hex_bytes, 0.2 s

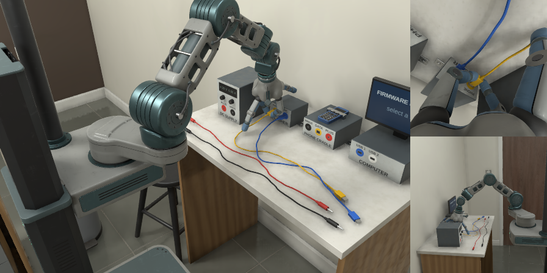R 199 654 1189, 13 96 26, -62 -12 77, 9, tips 0 -14 156, 123 0 138, 0 15 158, -125 0 137. Base. Camera 701, -3 53 85, 100 5 0

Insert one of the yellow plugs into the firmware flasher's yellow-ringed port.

7CA7F7812800800800FFF800800800800800800800800800800800800800800800
